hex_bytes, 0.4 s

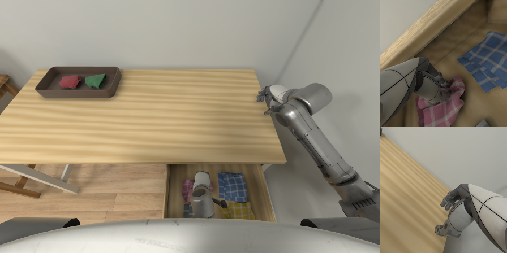R 317 531 466, -2 99 16, -14 -17 98, 51, tips 13 17 134, 25 84 135, 7 84 135, -11 84 132. L 65 823 204, 0 100 1, -8 1 -100, 1, tips 16 -37 135, 25 -53 135, 6 -56 136, -11 -53 131. Base. Head 0 56. Camera 1522, 0 83 56, 100 0 0

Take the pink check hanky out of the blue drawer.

8008008008008008008348008008008008008008008008008008008007F58097A180C80B801FFF800800800800800800800800800800800800800800800800800
